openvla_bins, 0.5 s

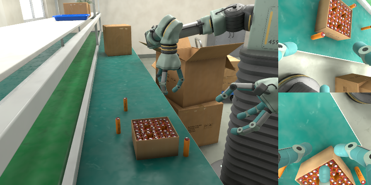R 115 -12 853, 2 93 38, 55 31 -78, 37, tips 0 -30 146, 22 12 145, -22 12 145. L 263 62 595, -61 50 61, -59 -81 7, 93, tips 0 55 147, 47 -27 147, -47 -27 146. Camera 1223, -2 -93 -37

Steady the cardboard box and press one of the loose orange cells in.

142 166 67 129 156 140 79 128 129 128 129 129 128 127 129 128 123 158 136 144 117 149 167 128 128 128 128 128 128 128 128 128
